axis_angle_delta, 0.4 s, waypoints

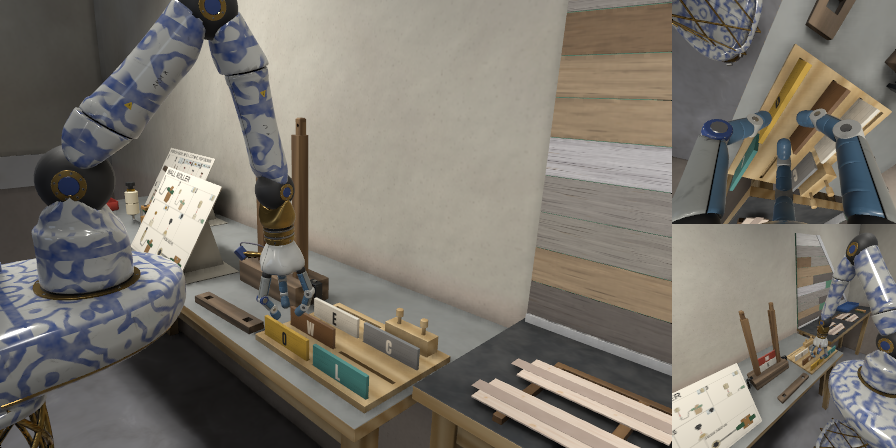R 395 -101 61, 10 0 -99, 99 -4 10, 34, tips 0 -25 147, 22 12 147, -22 12 147. Base. Camera -173 -824 497, 67 69 -27, 72 -70 2

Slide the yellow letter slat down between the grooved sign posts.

position: -0.5 0.0 -5.8; rotation: -0.40 0.91 0.07 1.1; gripper: 3.5; index: -0.1 0.0 0.0; middle: -0.1 0.0 0.0
